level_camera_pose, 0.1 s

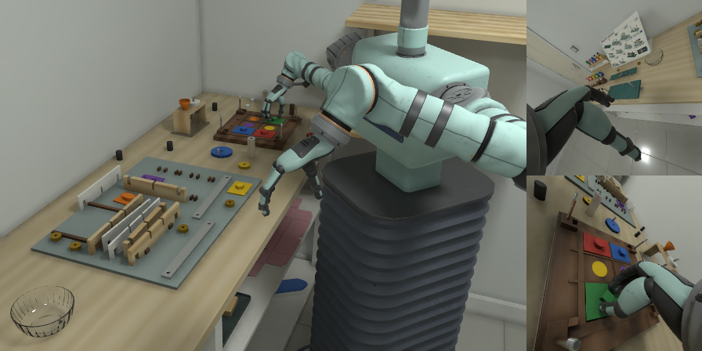R 55 788 1901, 5 100 -1, -87 3 -50, 27, tips 13 19 105, 18 59 105, 4 59 105. L 54 466 776, 0 100 0, 91 0 42, 81, tips 13 10 103, 18 -89 104, 3 -90 105. Base. Camera 828, 1 48 88, 100 -2 0
R514697725505600499413503450027t500500500i500500500m500500500 L514616444500600500591500542081t500500500i500500500m500500500 B500500500

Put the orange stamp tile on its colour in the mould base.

R514694725505600499413503450027
